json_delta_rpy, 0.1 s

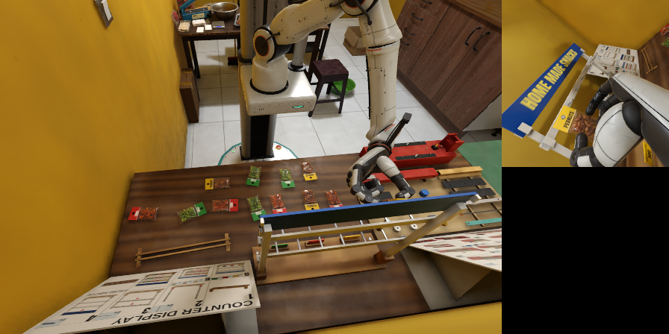R 721 183 245, 100 3 1, 3 -100 -2, 24, tips 24 34 155, 24 96 157, 9 62 94, -14 59 84, -31 58 76. Base. Camera 940 -200 743, -60 9 -79, 13 99 1

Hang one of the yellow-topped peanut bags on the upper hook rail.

{"arm": {"position": {"x": 2.6, "y": -1.1, "z": -1.8}, "rotation": {"roll": 1.0, "pitch": -0.5, "yaw": 2.0}, "grip": 0.07}}
